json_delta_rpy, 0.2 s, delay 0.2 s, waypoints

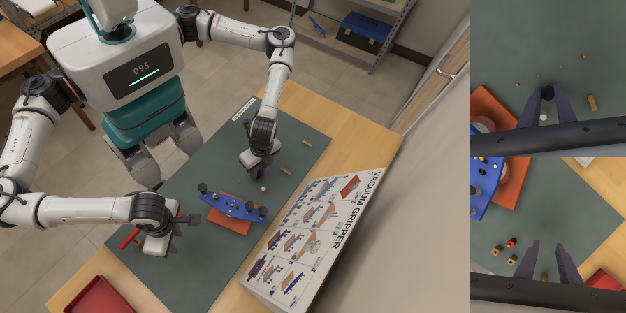R 519 -210 98, 0 0 -100, 64 -77 0, 36. L 500 138 32, 0 0 -100, 9 100 0, 26. Base. Camera 774 -196 863, -39 33 -86, 67 74 -2

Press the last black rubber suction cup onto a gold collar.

{"right": {"rotation": {"roll": -0.1, "pitch": 0.1, "yaw": 0.4}}, "left": {"position": {"x": -0.1, "y": -7.7, "z": 29.0}, "grip": 0.00}}
